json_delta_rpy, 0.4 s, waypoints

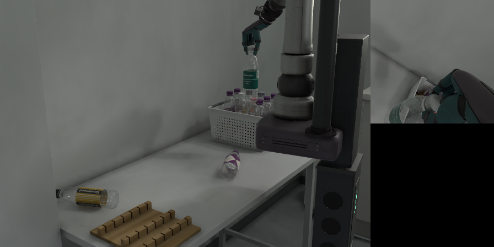R 332 -307 1209, 1 0 -100, 97 -25 1, 11, tips 15 28 124, 15 63 126, 7 44 69, -10 41 61, -21 40 55. Base. Camera -303 1418 1453, 46 -84 -29, -88 -48 -2

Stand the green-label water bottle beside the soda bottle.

{"arm": {"position": {"x": 58.3, "y": -112.4, "z": -1.6}, "rotation": {"roll": -0.3, "pitch": -0.9, "yaw": -22.8}, "grip": 0.00, "thumb": {"thumb_x": 0.3, "thumb_y": 4.8, "thumb_z": -0.9}, "index": {"index_x": 0.6, "index_y": -4.5, "index_z": -1.1}, "middle": {"middle_x": -0.1, "middle_y": -0.1, "middle_z": -0.2}, "ring": {"ring_x": -0.1, "ring_y": -0.3, "ring_z": 0.3}, "little": {"little_x": 0.1, "little_y": 0.0, "little_z": 0.2}}}
